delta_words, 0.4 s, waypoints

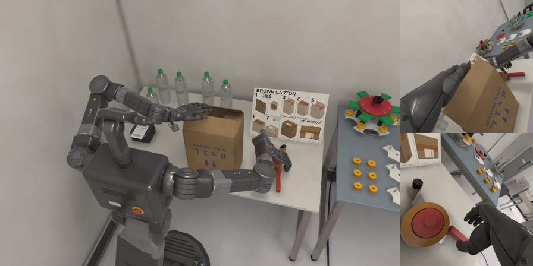R 317 1391 1037, -1 99 -10, 100 1 -5, 50, tips 15 14 125, 21 79 125, 4 79 125, -13 80 122, -27 82 109. L -101 1032 1023, 25 95 17, -79 31 -53, 30, tips 55 -104 74, 27 -144 97, 5 -153 102, -18 -145 98, -40 -123 85. Base. Camera 2228, -5 73 68, 100 7 0

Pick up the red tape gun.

R right 3 down 72 tipright 1 open 1t500500500i500500500m500500500r500501500 L right 0 close 1t500500500i500499499m500501501r500501500 B500500500
